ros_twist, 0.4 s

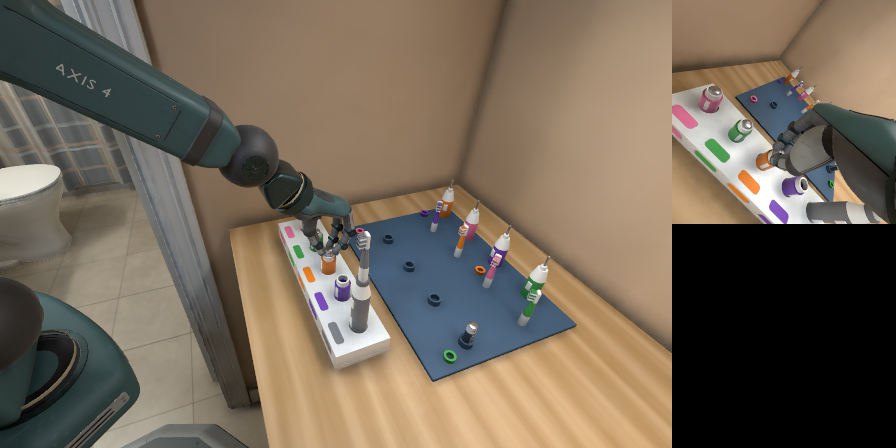R 439 -236 93, 1 -3 -100, 85 -53 2, 5, tips 15 37 124, 22 55 125, 4 58 125. Base. Camera 53 -459 485, 70 38 -61, 49 -87 2

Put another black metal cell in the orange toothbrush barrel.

twist: {linear: {x: 0.000, y: 0.000, z: 0.000}, angular: {x: 0.00, y: 0.00, z: 0.00}}
gripper: {position: 0.012}
thumb: {thumb_x: -0.002, thumb_y: -0.035, thumb_z: 0.008}
index: {index_x: 0.003, index_y: 0.024, index_z: 0.005}
middle: {middle_x: -0.001, middle_y: 0.024, middle_z: 0.004}
cmd_vel: {linear: {x: 0.000, y: 0.000}, angular: {z: 0.000}}
